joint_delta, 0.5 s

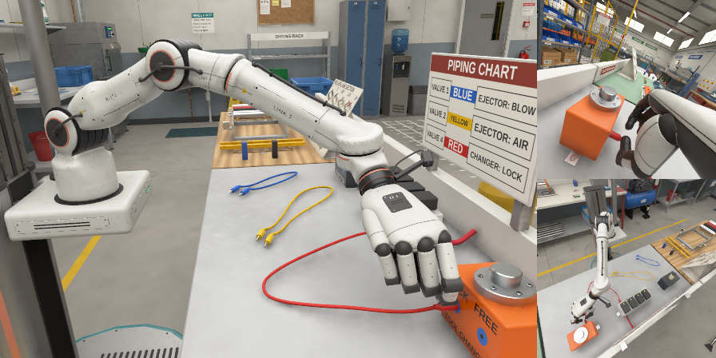R joints 28 58 58 -77 51 93, 757 -530 63, 21 -26 -94, -2 -96 26, 5, tips 24 48 153, 25 86 156, 9 63 93, -14 60 82, -31 58 74. Torso joints 533. Base. Camera 462 -1025 460, 7 94 -34, 100 -9 -3

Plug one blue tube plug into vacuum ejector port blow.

R535348728438433605501t500499501i500501501m500499512r500498510l500499507 B500500500
